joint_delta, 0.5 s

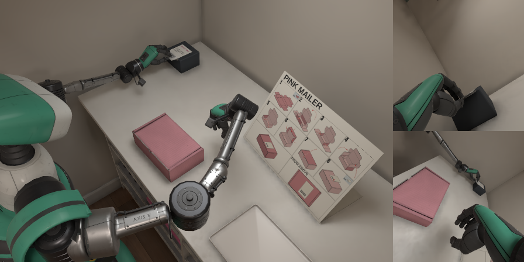R joints 100 27 -82 59 114 -72 -55, 636 -80 943, 3 -1 -100, 13 99 0, 29, tips 15 25 124, 21 69 125, 4 69 125, -13 69 121, -27 72 109. L joints 60 47 -54 49 58 24 9, 772 456 879, 88 0 -48, -48 -1 -88, 0, tips 15 -42 122, 21 -54 124, 4 -56 125, -13 -54 122, -27 -54 109. Torso joints 191. Base. Camera 124 -671 1820, 38 54 -75, 80 -60 -2

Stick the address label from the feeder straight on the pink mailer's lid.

R501505500508499501504501t500500500i500500500m500500500r500500500l500500500 L466526544562531480456500t502485494i500510496m500505498r501504498l500499500
